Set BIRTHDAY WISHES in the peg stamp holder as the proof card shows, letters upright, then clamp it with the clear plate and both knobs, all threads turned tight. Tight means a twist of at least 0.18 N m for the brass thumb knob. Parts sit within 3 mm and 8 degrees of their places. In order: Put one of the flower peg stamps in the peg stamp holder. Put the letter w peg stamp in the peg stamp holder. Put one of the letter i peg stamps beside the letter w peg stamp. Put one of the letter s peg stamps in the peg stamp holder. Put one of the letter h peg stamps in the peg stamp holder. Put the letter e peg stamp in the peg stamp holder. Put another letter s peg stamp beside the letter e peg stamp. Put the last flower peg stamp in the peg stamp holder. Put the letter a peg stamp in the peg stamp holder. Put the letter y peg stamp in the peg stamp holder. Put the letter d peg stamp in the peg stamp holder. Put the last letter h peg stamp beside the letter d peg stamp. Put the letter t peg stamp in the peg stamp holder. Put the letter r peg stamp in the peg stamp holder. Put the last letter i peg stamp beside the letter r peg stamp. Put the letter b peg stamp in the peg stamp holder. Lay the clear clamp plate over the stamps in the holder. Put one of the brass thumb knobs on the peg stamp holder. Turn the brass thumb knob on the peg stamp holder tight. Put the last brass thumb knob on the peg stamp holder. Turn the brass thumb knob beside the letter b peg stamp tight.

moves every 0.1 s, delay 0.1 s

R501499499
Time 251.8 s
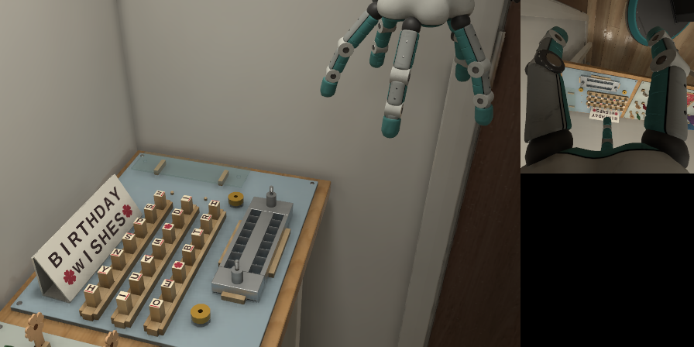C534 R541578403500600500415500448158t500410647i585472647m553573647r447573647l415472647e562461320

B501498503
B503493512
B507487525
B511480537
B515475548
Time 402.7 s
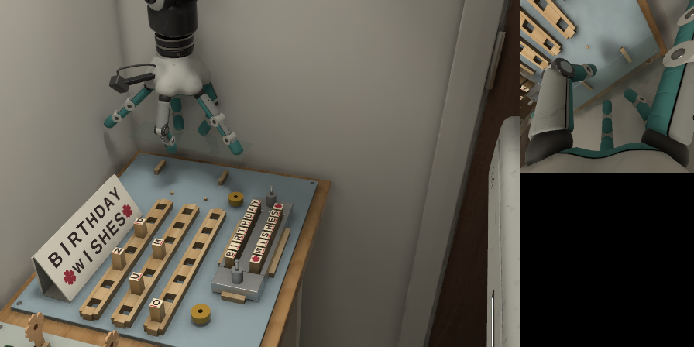C534 R468629464500600500545500589060t500462647i616462626m523530647r478530647l385463627e523503401

R528496461500535500500
R532499456499535499500
R534499454499535499500
R534499453500536500500
R533500454500536500500
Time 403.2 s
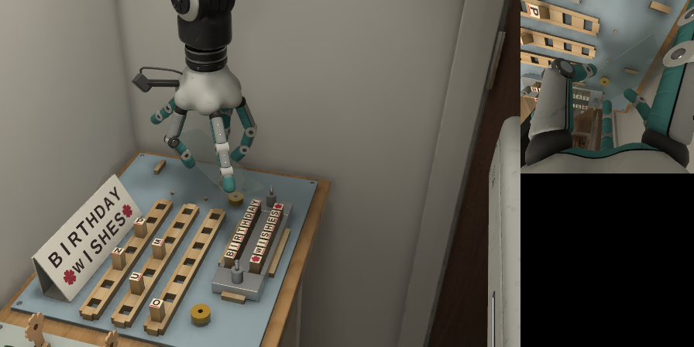C534 R483627442500600500590500544060t500462647i616462626m523530647r478530647l385463627e529486391

R531503457499535499500
R527506462499535499500
R522508470500532500500
R516508478500527500500
R510507487499517500500
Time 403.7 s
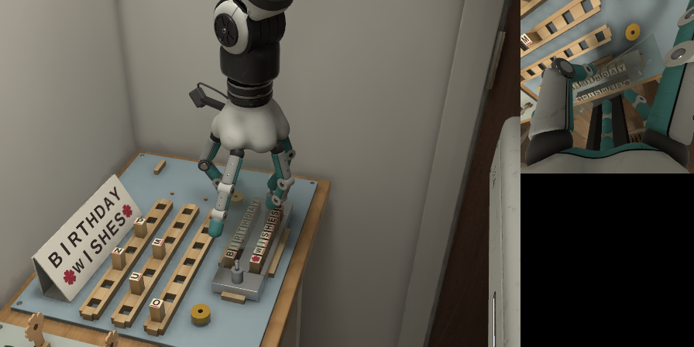C534 R497630422500600500599500483060t500462647i616462626m523530647r478530647l385463627e533479385

R504505495499507500500
R502502499
hold
hold
hold
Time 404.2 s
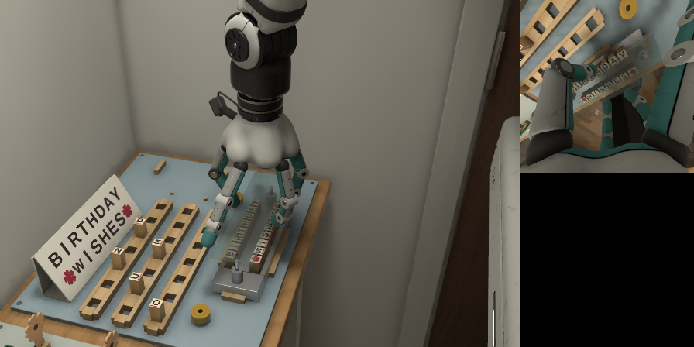C534 R499632420500600500596500473060t500462647i616462626m523530647r478530647l385463627e532480386

hold
R501500500
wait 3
R502501500
R502503500501501500500
R502504500
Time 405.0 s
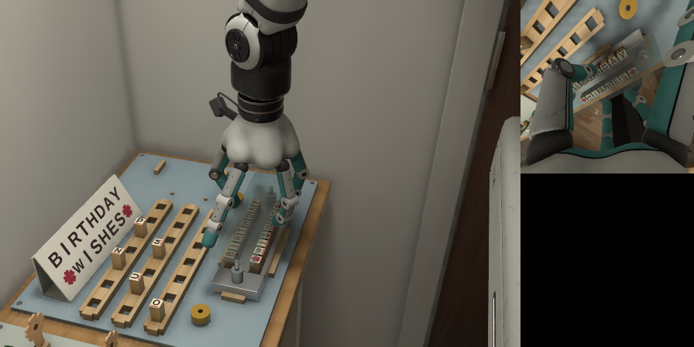C534 R499633420500600500596500472060t500462647i616462626m523530647r478530647l385463627e532480386

R501504500500500500500
R501504500
R501505500
R501505500
R501505500
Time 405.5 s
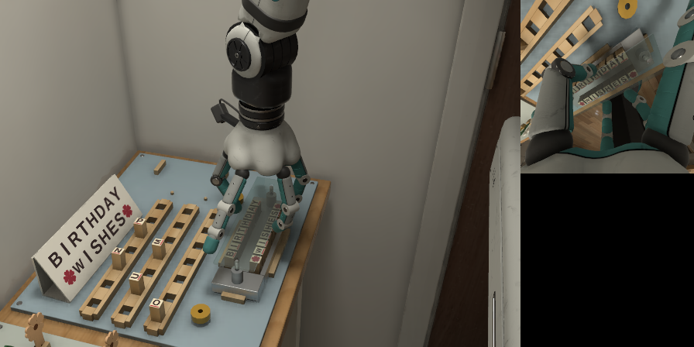C534 R499636420500600500596500472060t500462647i616462626m523530647r478530647l385463627e531482388

R500504500
R499503500
R500501500
R502500500
R503500499
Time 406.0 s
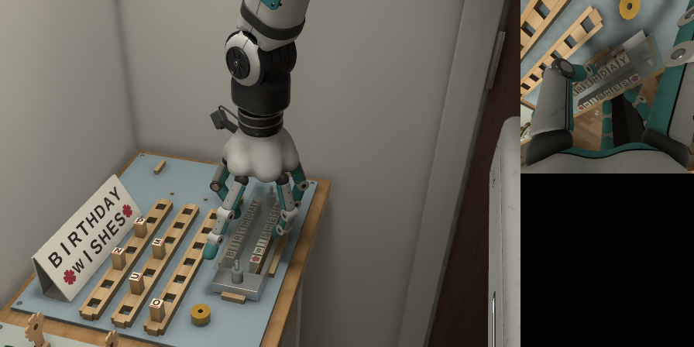C534 R499638421500600500596500472060t500462647i616462626m523530647r478530647l385463627e530484389

hold
R501501499
R500501499
hold
R500500500
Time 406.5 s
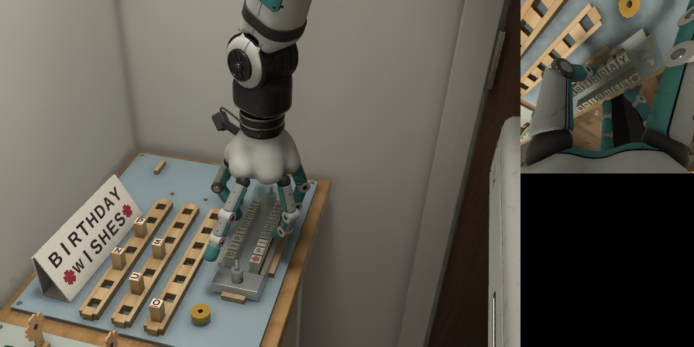C534 R499639420500600500596500472060t500462647i616462626m522530647r478530647l385463627e530484389

hold
R501500500
hold
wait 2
Rt500496500i501500499m501502500r499502500
hold
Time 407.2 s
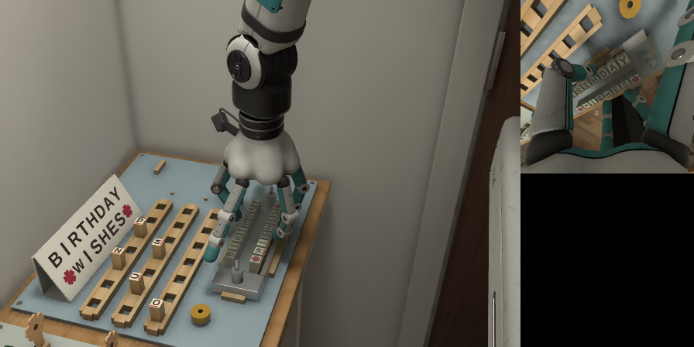C534 R499639420500600500596500472061t500461647i616462626m523530647r478530647l385463627e529484389

Rt500497499
Rt500496500i501499499m501502500r499502500l500500499
hold
Ri501499499m501502499l501500500
Ri501500499r499502499l501500501
Ri501500499
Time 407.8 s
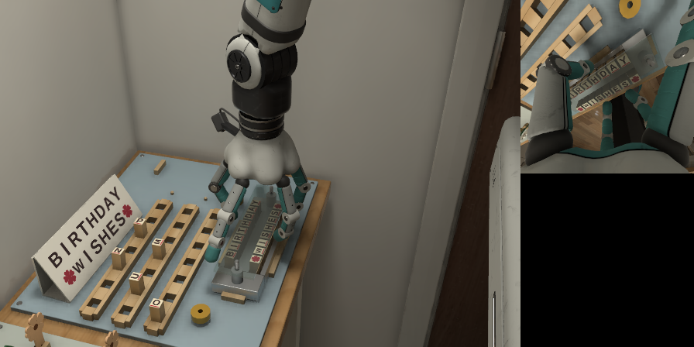C534 R499639420500600500596500472069t500455647i617462624m524534647r476533647l388464629e530484389

Ri501500498m502502500
Rm502503500r498502500
Rr498502500
Ri502500498
Ri502500498
R501494500i502500498
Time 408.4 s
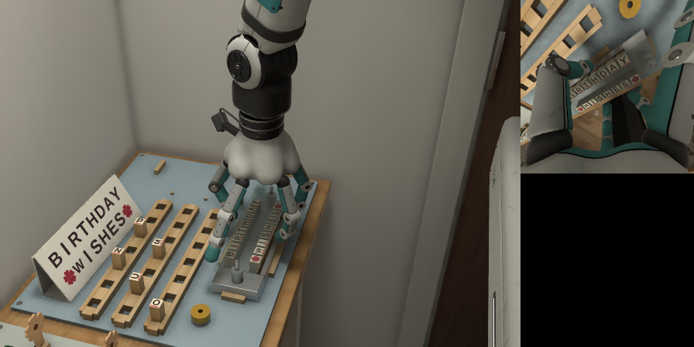C534 R499639420500600500596500472074t500455647i616463626m526536647r474536646l388464629e530484389

R501488499
R501481499
R501475500
R501472500
R501473500
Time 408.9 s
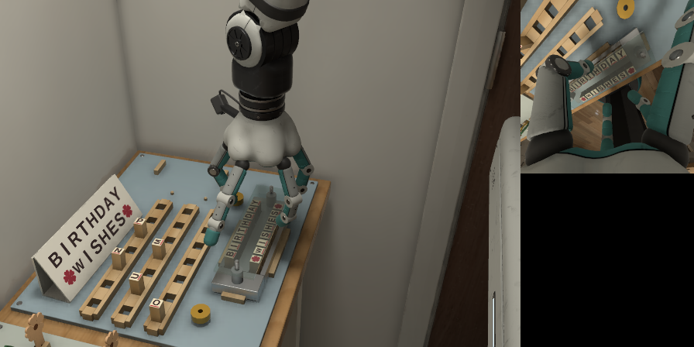C534 R499629420500600500596500472074t500455647i615463627m526536647r474536646l388464629e534477384

R500478500
R500485500
R501492500
hold
hold
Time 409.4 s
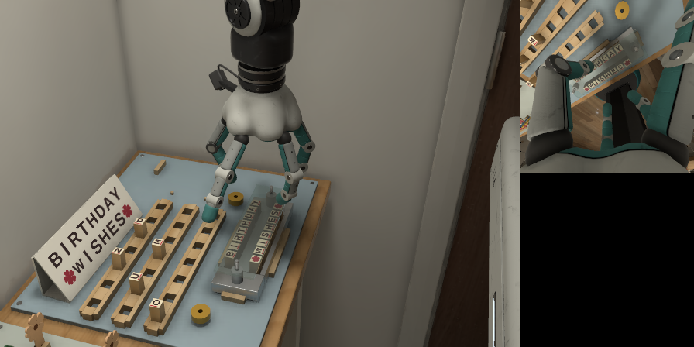C534 R499622420500600500596500472074t500455647i615463627m526536647r474536646l388464629e538474381

hold
Rt500498501i500499500m501502501r499502501l501500501
Rt500487503i493502506m508510503r492511503l507502506
Rt500471503i482505514m517523503r483524503l517505512
Rt500464500i474508517m522530500r478530500l523508515
Rt500469497i477508514m520527497r481527497l521507512
Ri485505508
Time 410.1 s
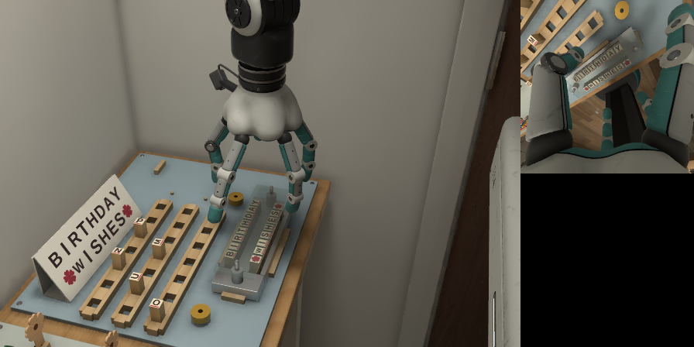C534 R499622420500600500596500472136t500423650i596469641m544561650r456561650l405469642e538474381

Rt500491498
hold
hold
hold
Rt500498499r500499500l503501501
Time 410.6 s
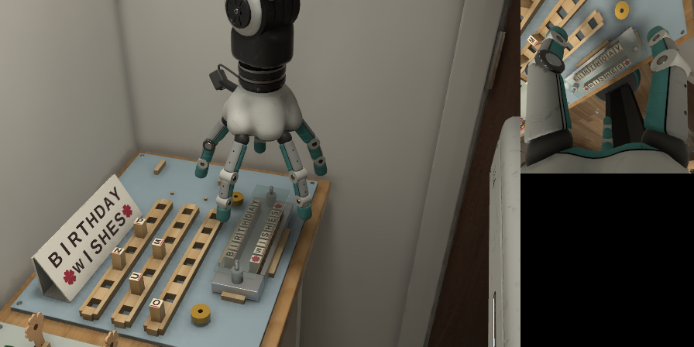C534 R499622420500600500596500472158t500409647i586472646m553573647r448573647l415472646e538474381

Rt500507503i495501502m497496502r503496502l505501502
Rt500507503l505501502
Ri495502502r503496502l505502502
Rt500507503i495502502m497496502r503496502l505502502
Rt500507502i495502501m497496501r503496501l505502501
Rt500507502i495502501m497496501r503496501l505502501
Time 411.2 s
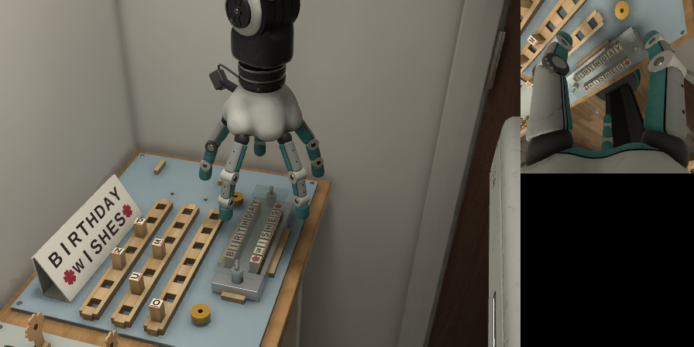C534 R499622420500600500596500472150t500418651i580474649m550568649r451567649l421474649e538474381

Rt500507502i495502501m497496501r503496501l505502501
Rt500507502i495502501m497496501r503496501l505502501
Rt500507502i495501501m497496501r503496501l505501501
Rt500507501i495501501m497496501r503496501l505501501
Rt500507501i495501501m497496501r503496501l505501501
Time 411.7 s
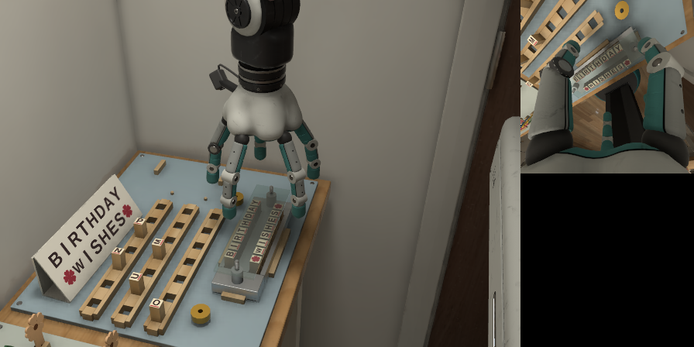C534 R499622420500600500596500472133t500429654i572477650m545562651r456561651l429477650e538474381

R500499500500499500500t500515502i491503502m494492502r506492502l509503502
R500499500500494500500t500515501i491503501m494492501r506492501l509503501
R500500501500489500500t500515501i491503501m494492501r506492501l509503501
R500500502500486500500t500512500i491503501m494492501r506492501l509503501
R500499503500483500500t500510499i491503500m494492500r506492500l509503500
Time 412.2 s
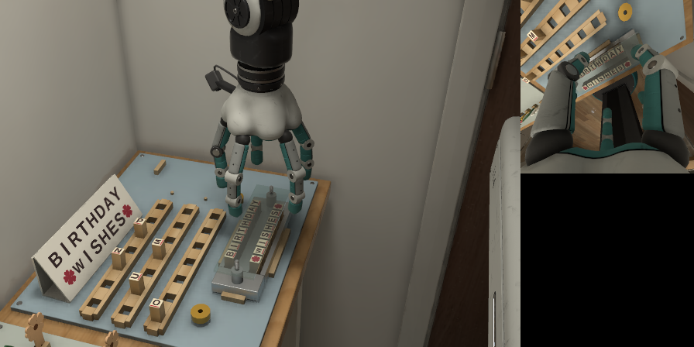C534 R499622421500600500599500483104t500448655i561480652m538552652r463552652l440480652e537474381

R500499503500478501500t500507499i491503500m494492500r506492500l509503500
R499500504500474501500t500506499i491503500m494492500r505492500l509503500
R499500505500473500500t500507498i491503500m494492500r505492500l509503500
R498500506500472500500i491503499m494492499r505492499l509503499
R498500506500472500500t500505498i491503499m494492499r506492499l509503499
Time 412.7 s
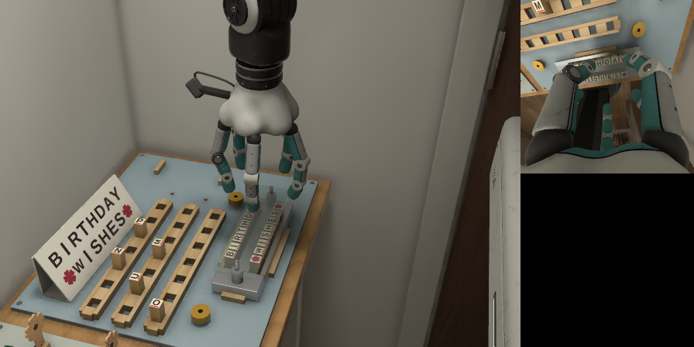C534 R498622423500600500596500526077t500461653i548484652m529540653r471540653l453484652e537475382

R498500507500472500500t500505498i491503499m494492499r506492499l509503499
R498500508500472500500t500505497i492503498m494492498r506492498l509503498
R497500508500472500500t500505497m494492498r506492498l509503498
R497500508500471500500t500505497i496501499m495492498r506492498l508503498
R497500509500471500500t500506497i497501499m495493498r505493498l507502499
